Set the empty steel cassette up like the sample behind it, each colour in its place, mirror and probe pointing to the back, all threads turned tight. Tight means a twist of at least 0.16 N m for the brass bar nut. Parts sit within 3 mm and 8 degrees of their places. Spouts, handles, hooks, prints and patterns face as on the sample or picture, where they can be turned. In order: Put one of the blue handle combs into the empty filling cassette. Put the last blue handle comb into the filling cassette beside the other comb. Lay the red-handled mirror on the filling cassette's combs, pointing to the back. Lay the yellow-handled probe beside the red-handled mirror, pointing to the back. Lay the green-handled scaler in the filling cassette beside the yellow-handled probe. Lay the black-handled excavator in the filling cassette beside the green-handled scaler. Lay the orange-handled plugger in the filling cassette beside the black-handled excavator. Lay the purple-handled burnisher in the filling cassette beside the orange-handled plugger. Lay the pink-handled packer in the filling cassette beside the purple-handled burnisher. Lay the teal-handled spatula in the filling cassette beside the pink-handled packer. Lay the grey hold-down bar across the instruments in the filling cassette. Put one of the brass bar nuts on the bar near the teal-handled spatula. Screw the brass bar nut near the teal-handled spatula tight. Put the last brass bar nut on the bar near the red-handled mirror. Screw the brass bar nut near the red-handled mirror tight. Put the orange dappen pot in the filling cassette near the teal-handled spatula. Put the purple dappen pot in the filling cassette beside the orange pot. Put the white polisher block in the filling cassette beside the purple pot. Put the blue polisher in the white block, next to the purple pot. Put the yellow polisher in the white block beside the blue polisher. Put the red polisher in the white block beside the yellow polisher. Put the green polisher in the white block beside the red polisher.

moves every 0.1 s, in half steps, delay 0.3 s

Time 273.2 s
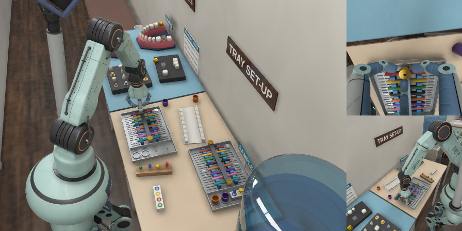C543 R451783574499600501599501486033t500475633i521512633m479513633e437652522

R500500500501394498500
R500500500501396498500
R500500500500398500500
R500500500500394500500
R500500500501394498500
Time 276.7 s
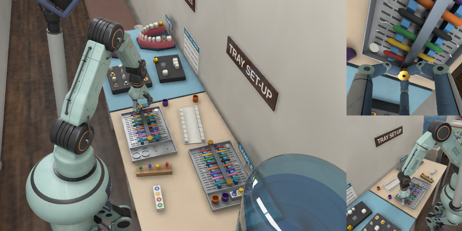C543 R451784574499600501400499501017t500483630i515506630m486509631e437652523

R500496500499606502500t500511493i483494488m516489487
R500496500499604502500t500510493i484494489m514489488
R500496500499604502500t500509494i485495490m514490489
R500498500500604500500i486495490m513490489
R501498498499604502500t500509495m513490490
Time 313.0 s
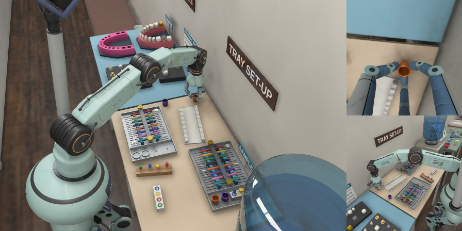C543 R521786599500600500599500488025t500479646i518510646m482510646e466698536

R483452443
R477454422
R471462413
R470470408t500506498i493496497m509494496
R470474408t500507497i491495496m510493495
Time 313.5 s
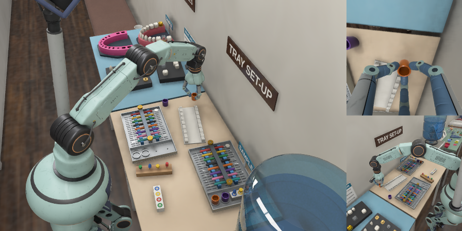C543 R518776588500600500599500488025t500479646i518510646m482510646e464679528

R474480417t500508497m511493495
R478486433
R486492454t500506497i493496497m509494496
R491494472t500505498i495497498m507495497
R495498488
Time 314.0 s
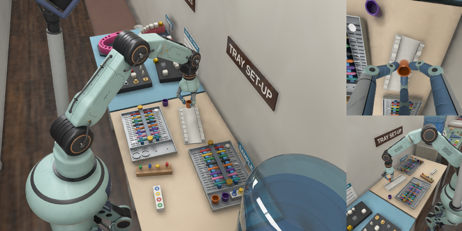C543 R510770565500600501599500488024t500479646i518510646m483510646e458660513

R499500496
hold
hold
B499500500
B491499500
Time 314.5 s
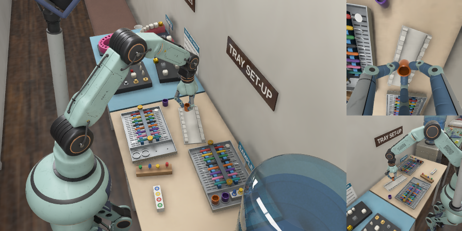C543 R509769561500600500599500488025t500479646i518510646m483510646e457657511

B476498500
B461497499
B452497499
B452497499
B461497499
B477498499
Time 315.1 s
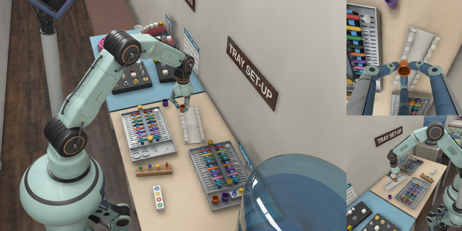C543 R498769558499600500599501488025t500479646i518510646m483510646e443658508

hold
hold
hold
hold
hold
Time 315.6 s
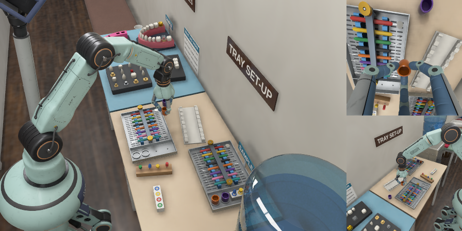C543 R484769555500600500599500488025t500479646i518510646m483510646e432657505

hold
hold
R496490493500502500500
R487482482500506500500
R472482459500516500500
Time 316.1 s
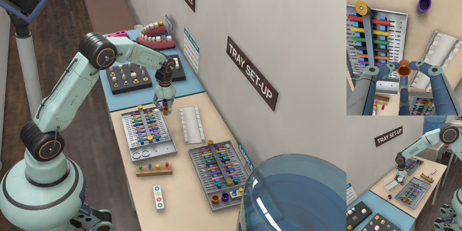C543 R484769555500600500599500488025t500479646i518510646m483510646e432658505

R460488437500524500500
R450496421502528501500t500506498i494497498m507494496
R445504416501532502500
R445512416499532502500i495498498
R446516418500530500500i494497497
